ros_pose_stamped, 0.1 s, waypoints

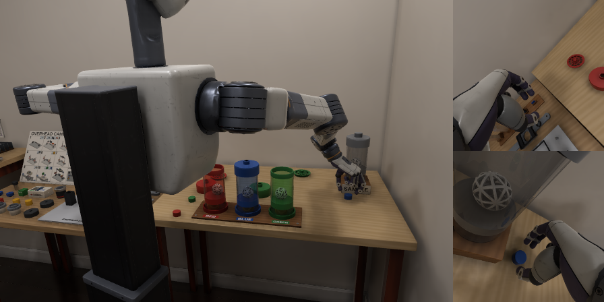R 675 -373 860, 0 0 -100, 0 -100 0, 46, tips 15 16 124, 23 77 126, 6 77 125, -10 40 67, -22 39 60. L 467 390 1093, 1 0 -100, -100 0 -1, 32, tips 15 -24 124, 24 -70 125, 6 -70 125, -10 -40 66, -22 -39 60. Base. Camera -520 -517 1391, 83 47 -30, 48 -87 -5
right_pose: {position: {x: 0.6748, y: -0.3730, z: 0.8604}, orientation: {x: 1.000, y: 0.001, z: -0.001, w: 0.000}}
right_gripper: {position: 0.0459}
right_thumb: {thumb_x: 0.0148, thumb_y: 0.0161, thumb_z: 0.1241}
right_index: {index_x: 0.0233, index_y: 0.0770, index_z: 0.1256}
right_middle: {middle_x: 0.0059, middle_y: 0.0769, middle_z: 0.1255}
right_ring: {ring_x: -0.0100, ring_y: 0.0402, ring_z: 0.0666}
right_little: {little_x: -0.0216, little_y: 0.0386, little_z: 0.0597}
left_pose: {position: {x: 0.4667, y: 0.3900, z: 1.0932}, orientation: {x: -0.706, y: 0.708, z: -0.004, w: 0.005}}
left_gripper: {position: 0.0316}
left_thumb: {thumb_x: 0.0148, thumb_y: -0.0235, thumb_z: 0.1240}
left_index: {index_x: 0.0237, index_y: -0.0700, index_z: 0.1254}
left_middle: {middle_x: 0.0062, middle_y: -0.0702, middle_z: 0.1253}
left_ring: {ring_x: -0.0103, ring_y: -0.0400, ring_z: 0.0658}
left_little: {little_x: -0.0218, little_y: -0.0387, little_z: 0.0598}
base: {forward: 0.0000, left: 0.0000, turn_left: 0.000}

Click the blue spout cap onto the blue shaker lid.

right_pose: {position: {x: 0.6739, y: -0.3712, z: 0.8404}, orientation: {x: 1.000, y: 0.001, z: 0.000, w: 0.000}}
right_gripper: {position: 0.0462}
right_thumb: {thumb_x: 0.0149, thumb_y: 0.0151, thumb_z: 0.1237}
right_index: {index_x: 0.0233, index_y: 0.0769, index_z: 0.1257}
right_middle: {middle_x: 0.0059, middle_y: 0.0768, middle_z: 0.1255}
right_ring: {ring_x: -0.0098, ring_y: 0.0405, ring_z: 0.0659}
right_little: {little_x: -0.0213, little_y: 0.0386, little_z: 0.0597}
left_pose: {position: {x: 0.4675, y: 0.3895, z: 1.0933}, orientation: {x: -0.704, y: 0.710, z: -0.003, w: 0.004}}
left_gripper: {position: 0.0314}
left_thumb: {thumb_x: 0.0150, thumb_y: -0.0239, thumb_z: 0.1240}
left_index: {index_x: 0.0237, index_y: -0.0704, index_z: 0.1250}
left_middle: {middle_x: 0.0061, middle_y: -0.0709, middle_z: 0.1253}
left_ring: {ring_x: -0.0104, ring_y: -0.0399, ring_z: 0.0657}
left_little: {little_x: -0.0215, little_y: -0.0387, little_z: 0.0599}
base: {forward: -0.0001, left: 0.0000, turn_left: 0.000}
